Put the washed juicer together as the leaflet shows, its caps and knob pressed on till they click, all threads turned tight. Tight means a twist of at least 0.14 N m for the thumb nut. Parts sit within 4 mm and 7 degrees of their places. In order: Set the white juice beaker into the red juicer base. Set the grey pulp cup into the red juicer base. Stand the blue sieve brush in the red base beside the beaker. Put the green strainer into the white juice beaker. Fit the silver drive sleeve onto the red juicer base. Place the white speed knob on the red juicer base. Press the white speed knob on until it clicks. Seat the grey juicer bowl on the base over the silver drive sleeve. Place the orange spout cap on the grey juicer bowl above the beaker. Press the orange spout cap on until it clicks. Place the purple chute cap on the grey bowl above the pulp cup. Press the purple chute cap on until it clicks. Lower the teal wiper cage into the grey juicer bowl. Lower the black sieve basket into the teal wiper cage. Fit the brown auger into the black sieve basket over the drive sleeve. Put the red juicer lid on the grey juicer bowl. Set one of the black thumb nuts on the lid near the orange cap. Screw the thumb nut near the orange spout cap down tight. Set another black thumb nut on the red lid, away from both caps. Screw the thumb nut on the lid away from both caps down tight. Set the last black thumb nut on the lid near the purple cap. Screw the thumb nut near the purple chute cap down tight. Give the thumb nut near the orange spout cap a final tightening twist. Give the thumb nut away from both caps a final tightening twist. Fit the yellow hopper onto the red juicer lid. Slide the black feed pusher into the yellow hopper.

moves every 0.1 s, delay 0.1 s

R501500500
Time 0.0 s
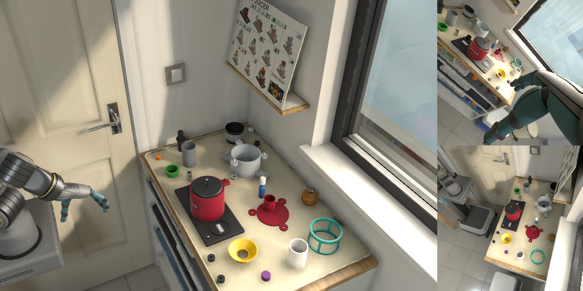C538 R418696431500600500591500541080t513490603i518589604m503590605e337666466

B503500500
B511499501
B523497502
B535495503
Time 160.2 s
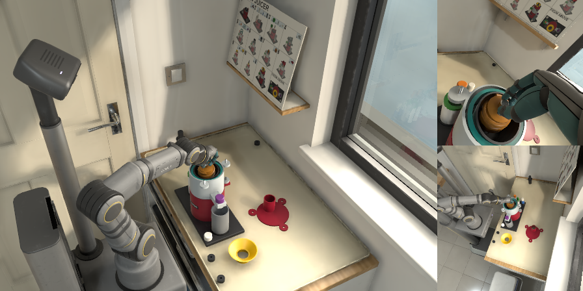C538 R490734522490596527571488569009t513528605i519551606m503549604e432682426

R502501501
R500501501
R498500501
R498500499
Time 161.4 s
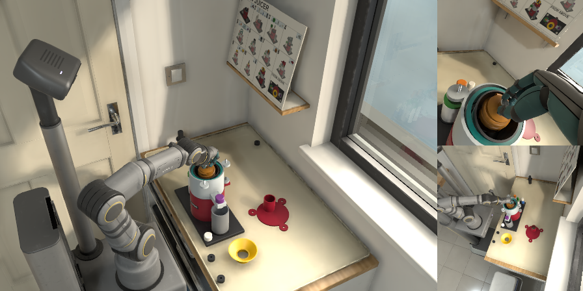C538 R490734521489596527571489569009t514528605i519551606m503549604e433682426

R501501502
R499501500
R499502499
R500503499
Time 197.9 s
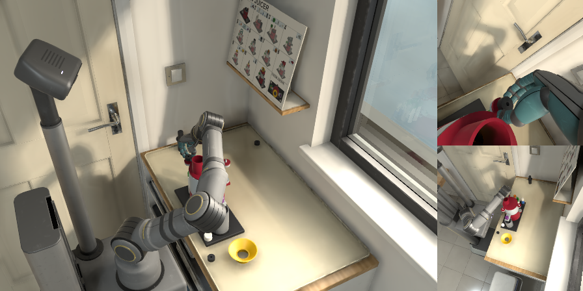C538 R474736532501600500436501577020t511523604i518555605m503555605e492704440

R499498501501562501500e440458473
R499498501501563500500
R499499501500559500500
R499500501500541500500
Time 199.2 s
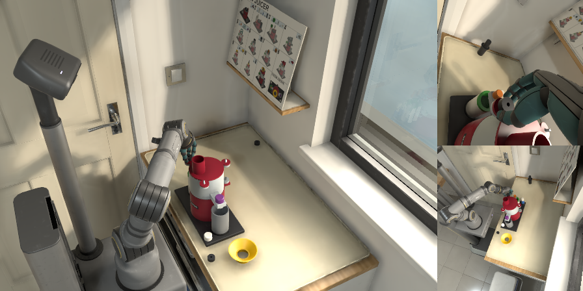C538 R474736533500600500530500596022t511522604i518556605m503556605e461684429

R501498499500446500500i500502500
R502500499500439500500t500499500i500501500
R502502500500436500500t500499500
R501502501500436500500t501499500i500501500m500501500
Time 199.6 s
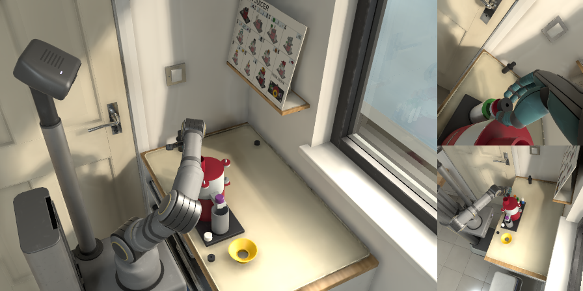C538 R474735532500600500471500596026t512520604i518559605m503559605e481695430

R501501501500436500500e539540554
R501500500500436500500
R501500500500436500500
R501500500500436500500
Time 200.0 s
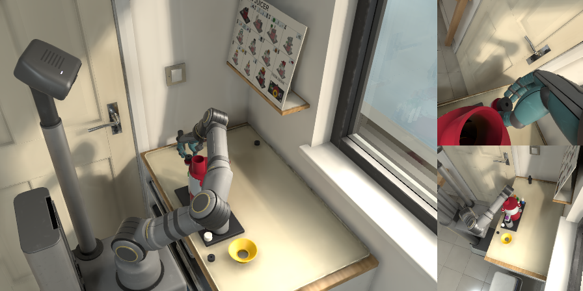C538 R474735533500600500412500547028t512519604i518560605m503560605e496709448

R500499500500440500500
R500499499500458499500
R500498499500479499500
hold
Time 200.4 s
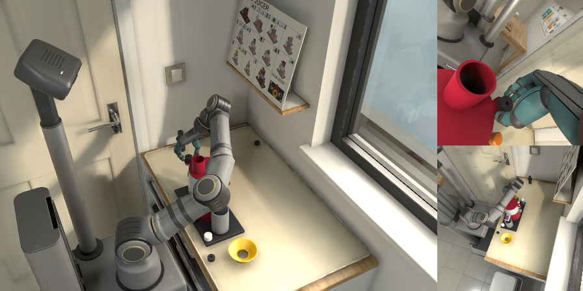C538 R474736533499600500403499477028t512519604i518560605m503560605e496715468

hold
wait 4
R500499499
hold
hold
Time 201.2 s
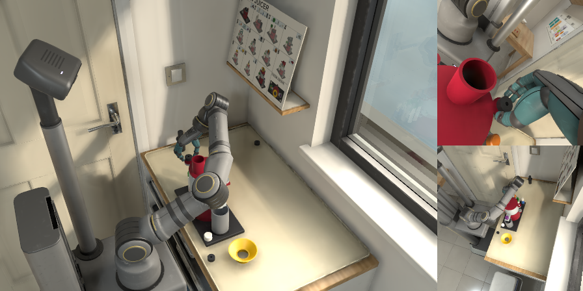C538 R474735533500600500404500472028t512519604i518560605m503560605e495715470

R500500499e497491496
Re491479493
Re484468492
Re478465493
Re475466496
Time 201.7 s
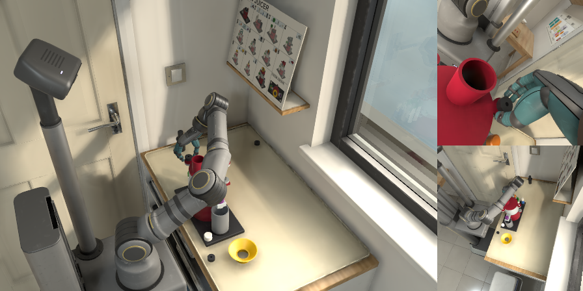C538 R474736533500600500404500472028t512519604i518560605m503560605e493709468

Re473469499
Re472472501
Re471475504
Re471478506
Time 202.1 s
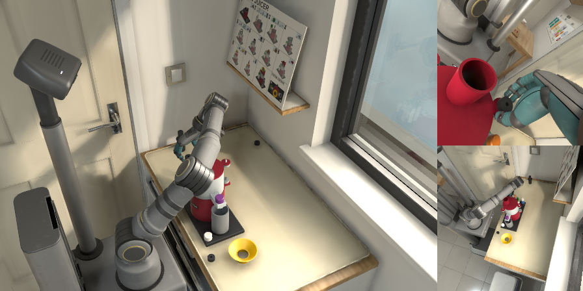C538 R474736533500600500404500472028t512519604i518560605m503560605e483697467

Re471482507
Re473485508
Re475488509
Re479491508
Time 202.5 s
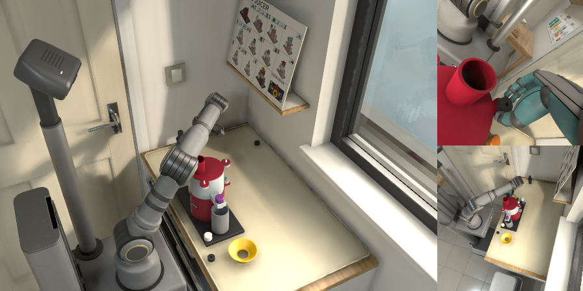C538 R474736533500600500404500472028t512519604i518560605m503560605e473690469

hold
hold
hold
hold
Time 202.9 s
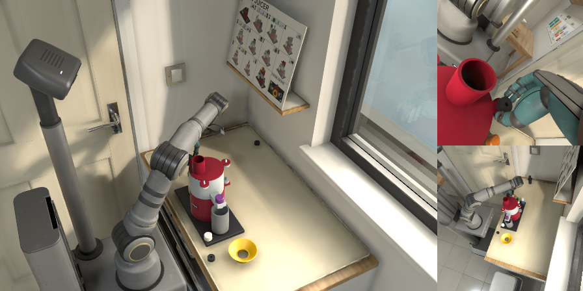C538 R474735533500600500404500472028t512519604i518560605m503560605e468688471

hold
Re494498503
Re489497505
Re486496507
Re487497507
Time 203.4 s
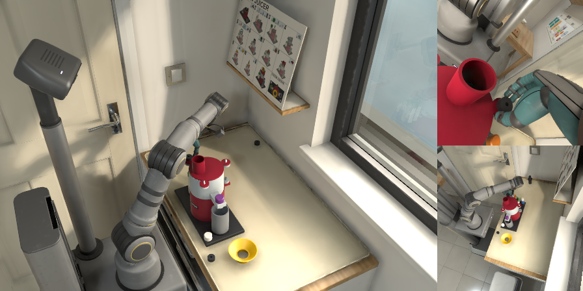C538 R474736533500600500404500472028t512519604i518560605m503560605e466687472

Re487498506
Rt500505500i500495500m500494500
R501499499500502500500t500511500i500489500m500489500
R501499499500509500500t501503500i500499500m500499500
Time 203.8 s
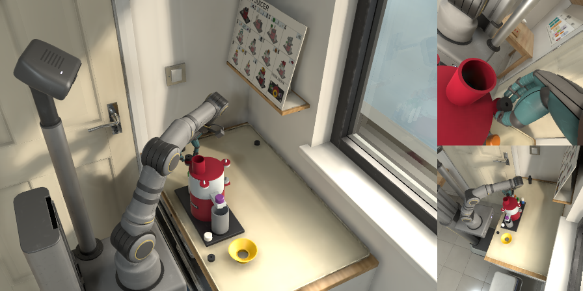C538 R474736533500600500404500472024t512520604i518558605m503557605e462687474

R500499498500519500500t501506498i500499499m500501499
R500500498500535500500t502511496i499496497m501501498
R499500498500552500500t501508498i500497499m500500499
R499499498500564500500t502508498i500497499
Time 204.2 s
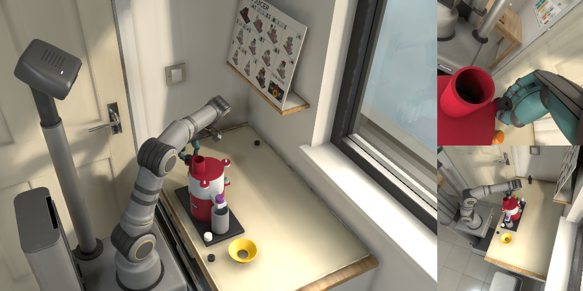C538 R474736533500600500400500500020t512522604i518556604m503556604e460684471

R498499499500570500500t502509498i500496499
R498499499501571500500t503511498i500495499m500499500
R498499500501571500500t503511497
R498499500501571500500t504513497i500494499m500497500
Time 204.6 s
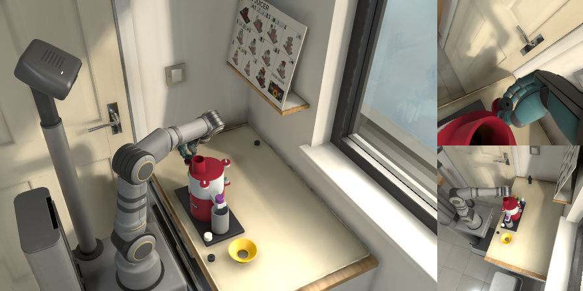C538 R474736532501600499426501568020t510522604i518555604m503556604e447678457

R498499501500571500500t504514497i499493499e454502462
R498499501500571500500m500496499
R499499501501571500500t505513497i499492498
R499499501501571499500
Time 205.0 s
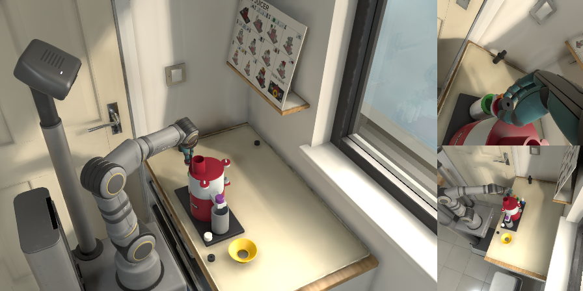C538 R474736532499600499516502599019t510524604i518555605m503556605e431678444

R499499501501571499500m501495498e447516522
R500500501500571499500e454517536
R500501501500571499500e477510540
R501501501499571499500e505501540
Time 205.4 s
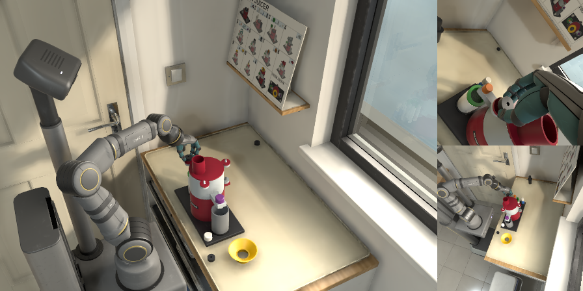C538 R474736533499600500586501551019t511525604i518556605m503556605e413683448

R501500501500570499500e520497543
R501499500500556499500e521499538
R500499500501533499500
hold
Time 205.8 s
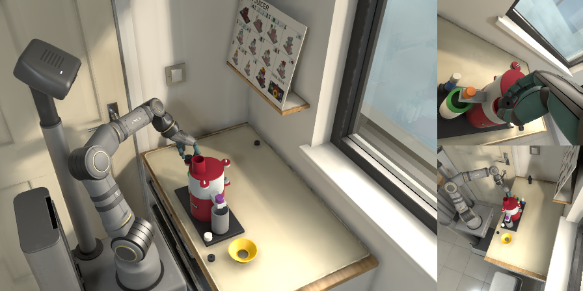C538 R474736533500600500597500477019t512525604i518556605m503556605e416683463

R500499500500503500500
hold
hold
hold
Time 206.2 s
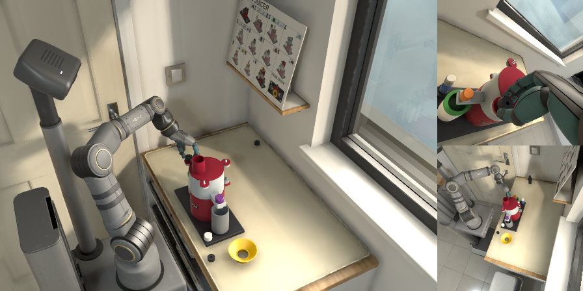C538 R474736533500600500596500471019t512525604i518556605m503556605e417684466

R500500499500499500500t501506499i500495499m500497499
R500500499500496500500t499500500i500499500m500499500
R500499499500487500500t500499500i500501500m500501500
R500499499500475501500t500498500i500502500m500502500
R500500499500459501500t500498500i500502500m500502500e504492463
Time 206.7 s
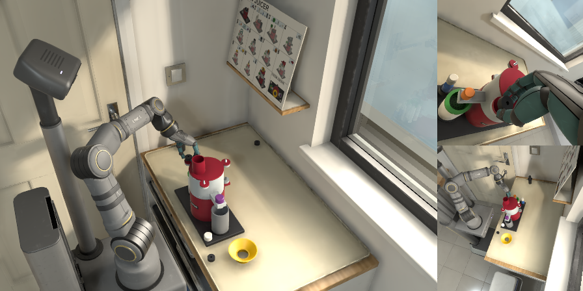C538 R474735533500600500598500480022t512523604i518558606m503557605e418683464

R501501499500447500500t500497500i500502500m500503500
R501500499500439500500
R501499499500437500500
R501499499500436500500t500498500m500500499
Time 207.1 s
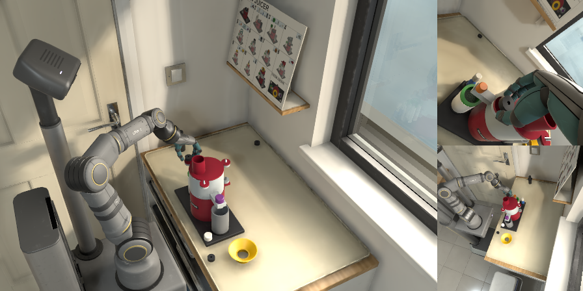C538 R473736533499600500590501543027t512521604i518560606m503560605e419681450

R502499499501437500500m500499500
R502500499501437500500t501499500
R503500499500437500500
R503500499500436499500
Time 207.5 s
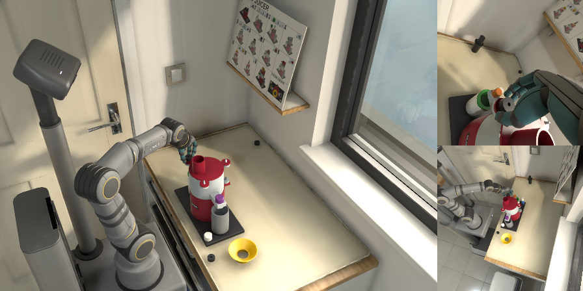C538 R473736532499600500533501594028t512519604i518561606m503560605e428679439

R503499499501435499500t500499500
R502499500501435500500
R502499500501436500500
R502500500501436500500i500499499
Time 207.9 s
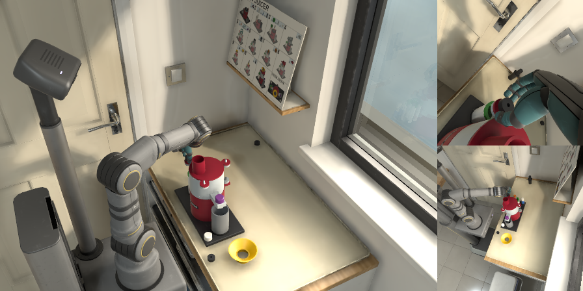C538 R474736532500600499456501590029t513519604i518561606m503560605e440677447

R502500499501436500500m500501500
R502500499500436501500
R501500499499436501500
R501500499499437500500
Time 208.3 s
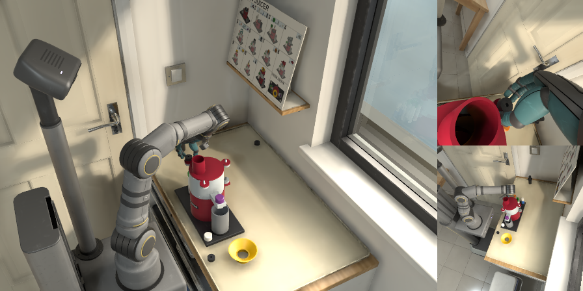C538 R474735532501600500409500541029t513519604i518560605m503560605e450680464

R501500499500440500500
R501499499500459501500
R501499499500480501500
hold
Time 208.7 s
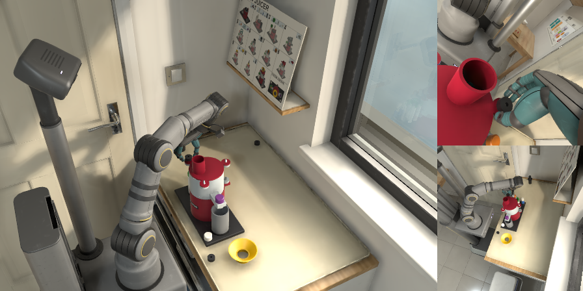C538 R474736532500600500404500471029t513518604i518560605m503561605e456686477

hold
R500500499500500500500
Rt500502500i500499500m500497500
R500500499500501500500t500508500i500493500m500491500
R501499499500504500500t500511500i500490500m500489500
R501499499500513500500t500501500i500501500m500501500
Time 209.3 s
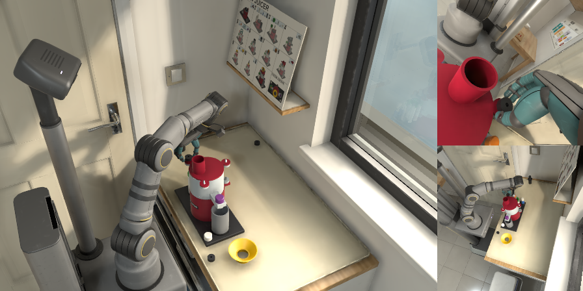C538 R474736532500600500406500466027t513519604i518559605m503559605e457687478

R500500499500525500500t501505498i499501499m500503499
R500500499500543500500t501510496i499498498m500501498
R499499499500558500500t501512496i499495498m500498498
R499499498500567500500t502513497i500494499m500496499
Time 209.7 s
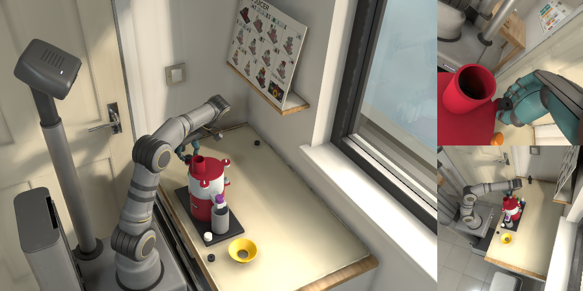C538 R474736532500600500400500493022t512522604i518556604m503557605e455684474

R498499499501570500500i500494499
R498499499501571500500
R498499500500571500500
R498499500500571500500t504512497
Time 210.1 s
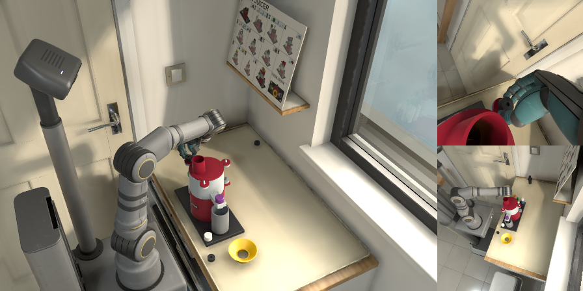C538 R474736532501600500429501570019t511523604i518555605m503555604e446678456

R499499500500570500500
R499499500501569500500t505513497i499493498m501496499
R499499501501568499500
R499499501501568499500e458507502
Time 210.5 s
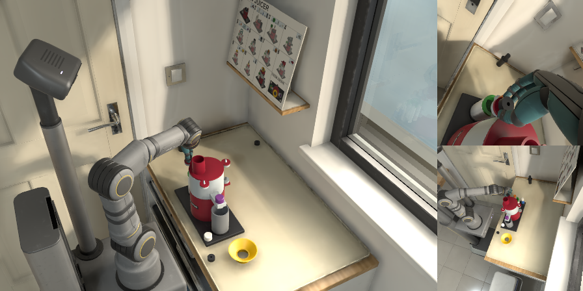C538 R474736532499600499507501600019t511524604i518556605m503556605e434678441

R499499501501568499500
R500499501500569499500
R500499501500569499500t504511497i500491498m500494498
R501499501500563499500
